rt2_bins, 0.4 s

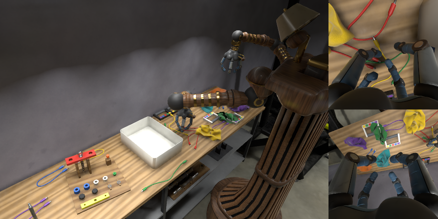R 561 -130 483, 5 -6 -100, 79 61 1, 60, tips 0 -40 179, 40 0 179, 0 39 179, -39 0 179. L 570 306 65, -12 13 -98, -67 72 18, 69, tips 0 55 179, 20 0 179, 0 -34 132, -20 0 179. Base. Camera -479 1331 1170, 66 -52 -54, -59 -81 5

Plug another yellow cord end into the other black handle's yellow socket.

0 128 128 128 128 128 128 177 128 128 128 128 128 128 128 128 128 128 128 128 116 121 129 119 121 9 164 128 128 128 128 128 128 128 128 128 128 128 128 128 128 128
